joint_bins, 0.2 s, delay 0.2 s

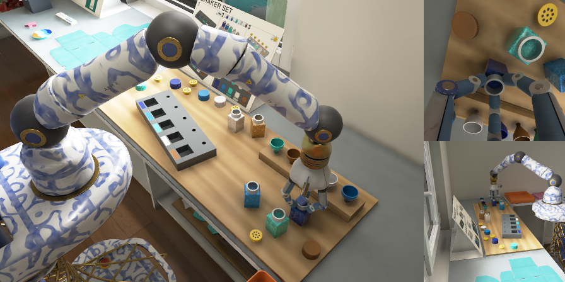R joints 39 53 -11 74 11 54 -136, 464 -407 85, 1 0 -100, 10 99 0, 29, tips 0 -22 147, 19 11 147, -20 12 147. Torso joints 506. Base. Camera -40 -661 798, 47 55 -69, 75 -66 -2

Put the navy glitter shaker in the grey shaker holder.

127 121 128 129 126 134 129 20 128 125 130 132 130 131 124 130 132 128 128 128 128
